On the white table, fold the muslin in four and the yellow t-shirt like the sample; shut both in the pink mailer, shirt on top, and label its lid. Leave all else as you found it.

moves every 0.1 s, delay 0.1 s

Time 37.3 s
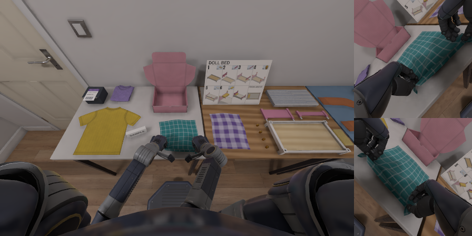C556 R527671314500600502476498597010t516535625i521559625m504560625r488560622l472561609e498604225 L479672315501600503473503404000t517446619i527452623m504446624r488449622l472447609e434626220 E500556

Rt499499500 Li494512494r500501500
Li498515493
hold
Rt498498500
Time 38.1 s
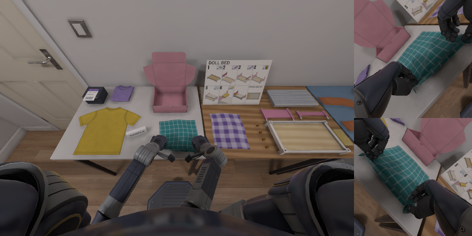C556 R527671314500600502476498597011t515534624i521560625m504560625r488561622l473562609e498604225 L479672315500600503473503404000t514444618i522450624m503446624r488450622l472448609e434626220 E500556

Rt498496501
hold
R501503500t500501500i500498500m500499500r500495500l500495500
Rt500505499i500496499m500498500
Rt501511497i499493498m500497499l500495500
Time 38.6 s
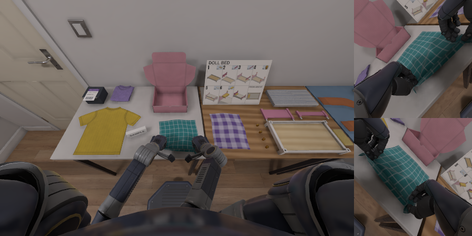C556 R527672314500600502476498597010t515535623i521559625m504560625r488558622l472560609e498604225 L479672315501600503473503404000t514444618i522450624m503446624r488450622l472449609e434626221 E500556

Rt502519493i499490496m500494498r500498500
Rt503524489i499487495m500493497r500498500l500498500
R500503500t502522489i499487495m500494498
Rt502521490r500498500l500498500
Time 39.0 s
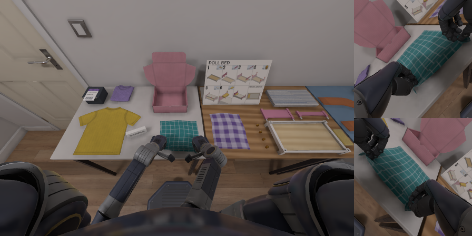C556 R527672314500600502476498597000t516543622i521556624m504554623r488555622l472556609e498604225 L479672315500600503473503404000t514444618i522450624m503446624r488450622l472449609e434626221 E500556

Rt502519491i500487495r500498500
Rt503524488i500484494m501495498r500498500l500498500
Rt504527485i500482492m501494497
Rt503528485m501494498r500499500
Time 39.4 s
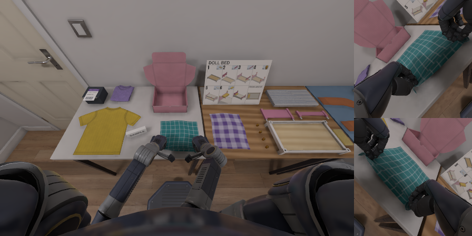C556 R527672314500600502476498597000t516544622i521555624m504553623r488552622l472554609e498604225 L479672315500600503473503404000t514444618i522450624m503446624r488450622l472449609e434626221 E500556

Ri496482492m500494498r500499500l500499500
R500503499i492486494r500498500l500499500
Rm500493497l500498500
R501504499t503526486i493486494m501493497
